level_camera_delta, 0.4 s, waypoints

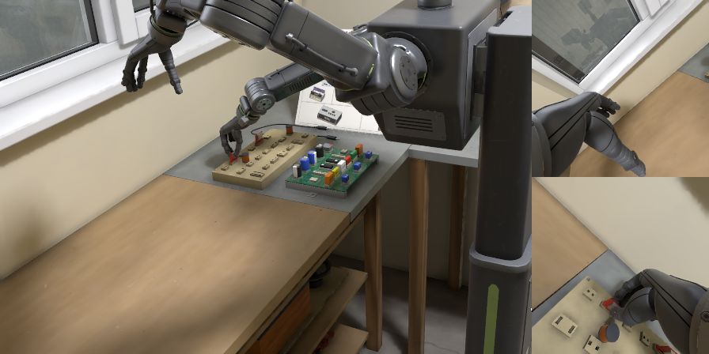R -154 737 1654, 0 100 0, -86 0 51, 3, tips 13 31 104, 20 46 106, 5 46 106, -8 34 53, -18 33 48. L -240 380 1190, 0 100 0, 86 0 -51, 81, tips 13 10 103, 18 -89 104, 3 -90 105, -11 -90 102, -24 -88 86. Base. Camera 796, -4 44 90, 100 9 0

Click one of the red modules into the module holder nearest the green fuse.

R527455499500516500497t501511496i499494498m499494497r500500498l501501497 L500500500 B500500500
